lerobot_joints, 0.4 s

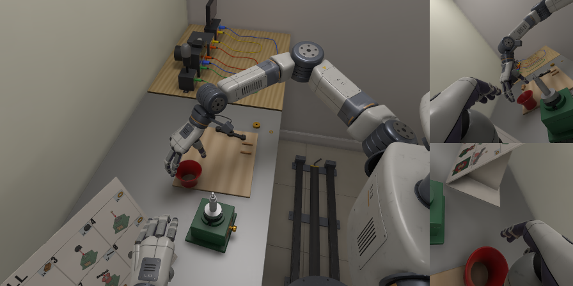R joints 106 48 -108 94 106 -47 -8, 604 -168 106, 0 1 -100, 65 76 1, 96, tips 15 -12 123, 24 106 124, 7 106 126, -10 40 66, -21 39 59. L joints 57 52 -38 98 123 -64 -47, 539 149 203, 10 -56 -82, -15 81 -57, 96, tips 15 12 123, 21 -106 124, 4 -106 125, -13 -107 122, -28 -104 102. Torso joints 629. Base. Camera 375 408 835, 17 -67 -72, -97 -24 0
{"right_j1.pos": 106.2, "right_j2.pos": 47.9, "right_j3.pos": -107.6, "right_j4.pos": 93.9, "right_j5.pos": 105.6, "right_j6.pos": -46.9, "right_j7.pos": -7.7, "right_grip.pos": 100, "right_thumb_x.pos": 15.3, "right_thumb_y.pos": -12.0, "right_thumb_z.pos": 122.9, "right_index_x.pos": 24.0, "right_index_y.pos": 106.1, "right_index_z.pos": 124.1, "right_middle_x.pos": 6.6, "right_middle_y.pos": 106.4, "right_middle_z.pos": 125.7, "right_ring_x.pos": -9.9, "right_ring_y.pos": 40.0, "right_ring_z.pos": 66.1, "right_little_x.pos": -21.3, "right_little_y.pos": 39.1, "right_little_z.pos": 59.5, "left_j1.pos": 57.5, "left_j2.pos": 51.8, "left_j3.pos": -37.6, "left_j4.pos": 97.6, "left_j5.pos": 123.1, "left_j6.pos": -64.1, "left_j7.pos": -46.9, "left_grip.pos": 100, "left_thumb_x.pos": 15.1, "left_thumb_y.pos": 12.0, "left_thumb_z.pos": 123.1, "left_index_x.pos": 21.1, "left_index_y.pos": -105.7, "left_index_z.pos": 124.2, "left_middle_x.pos": 4.0, "left_middle_y.pos": -106.2, "left_middle_z.pos": 125.3, "left_ring_x.pos": -12.5, "left_ring_y.pos": -106.9, "left_ring_z.pos": 121.5, "left_little_x.pos": -28.1, "left_little_y.pos": -104.4, "left_little_z.pos": 102.2, "t1.pos": 628.8, "forward.pos": 0.0, "left.pos": 0.0, "turn_left.pos": 0.0}

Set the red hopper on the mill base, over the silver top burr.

{"right_j1.pos": 105.5, "right_j2.pos": 47.7, "right_j3.pos": -107.3, "right_j4.pos": 92.7, "right_j5.pos": 106.1, "right_j6.pos": -47.3, "right_j7.pos": -9.9, "right_grip.pos": 100, "right_thumb_x.pos": 15.4, "right_thumb_y.pos": -11.9, "right_thumb_z.pos": 123.2, "right_index_x.pos": 24.1, "right_index_y.pos": 106.4, "right_index_z.pos": 124.5, "right_middle_x.pos": 6.5, "right_middle_y.pos": 105.9, "right_middle_z.pos": 125.6, "right_ring_x.pos": -10.0, "right_ring_y.pos": 40.0, "right_ring_z.pos": 65.9, "right_little_x.pos": -21.3, "right_little_y.pos": 38.6, "right_little_z.pos": 59.4, "left_j1.pos": 57.5, "left_j2.pos": 51.8, "left_j3.pos": -37.6, "left_j4.pos": 97.5, "left_j5.pos": 123.1, "left_j6.pos": -64.1, "left_j7.pos": -47.0, "left_grip.pos": 100, "left_thumb_x.pos": 15.1, "left_thumb_y.pos": 12.0, "left_thumb_z.pos": 123.1, "left_index_x.pos": 21.1, "left_index_y.pos": -105.7, "left_index_z.pos": 124.2, "left_middle_x.pos": 4.0, "left_middle_y.pos": -106.2, "left_middle_z.pos": 125.3, "left_ring_x.pos": -12.5, "left_ring_y.pos": -106.9, "left_ring_z.pos": 121.5, "left_little_x.pos": -28.1, "left_little_y.pos": -104.4, "left_little_z.pos": 102.2, "t1.pos": 628.8, "forward.pos": 0.0, "left.pos": 0.0, "turn_left.pos": 0.0}
